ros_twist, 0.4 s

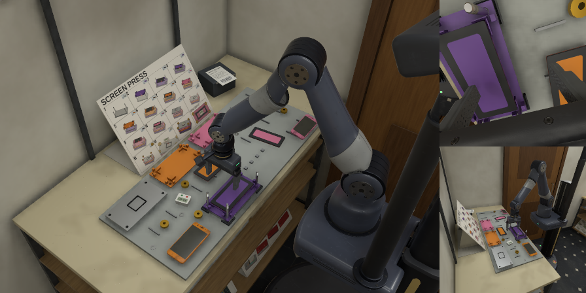R 462 99 73, 2 -1 -100, 100 0 2, 97. Base. Camera -94 852 1153, 42 -57 -71, -80 -60 -1

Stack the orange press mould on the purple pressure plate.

twist: {linear: {x: 0.228, y: 0.007, z: 0.006}, angular: {x: 0.01, y: 0.03, z: 0.00}}
gripper: {position: 0.107}
cmd_vel: {linear: {x: 0.000, y: 0.000}, angular: {z: 0.000}}
